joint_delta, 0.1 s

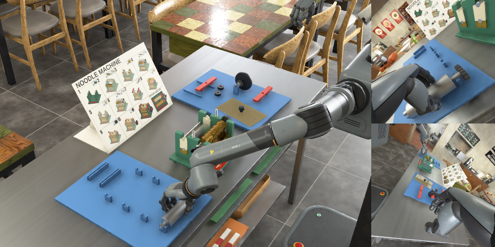R joints 121 110 -103 106 139 -80 -51, 468 -358 279, 0 -1 -100, 33 94 -1, 31, tips 17 23 123, 26 70 125, 6 70 125, -15 70 121. L joints 61 116 -97 78 154 -37 -55, 385 710 39, -1 0 -100, -100 -1 1, 34, tips 17 -22 123, 26 -72 125, 6 -73 124, -15 -72 121. Torso joints 577. Base. Camera -263 1582 1172, 47 -66 -59, -81 -58 0

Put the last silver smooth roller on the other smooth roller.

R500500500500500500499500t500500500i500500500m500500500r500500500 L500502502502497500503484t503470490i499517495m500510497r500506499 B500500500
